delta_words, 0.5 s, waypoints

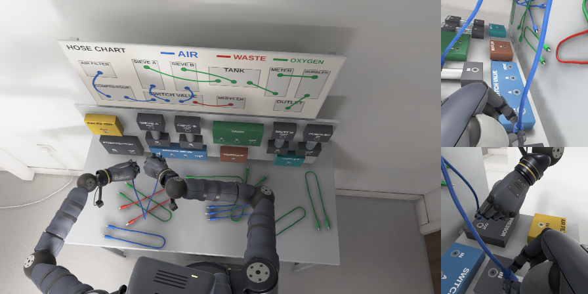R -241 1166 483, 8 61 79, -100 2 8, 1, tips 15 36 124, 16 58 126, 6 45 63, -10 43 56, -22 42 51. L -377 1302 505, 12 73 68, -99 12 5, 0, tips 15 -37 124, 16 -59 125, 7 -45 63, -10 -42 56, -22 -42 51. Base. Camera 1442, 0 91 42, 100 1 0

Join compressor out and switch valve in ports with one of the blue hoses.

R left 20 down 124 away 12 tipnear 1 cw 7 tipleft 1 close 1t504530486i506468484m500500500r500500500l501500500 L left 39 up 2 away 8 tipaway 9 cw 2 tipleft 6t504472487i506528486m500500500r500501501l500500500 B500500500
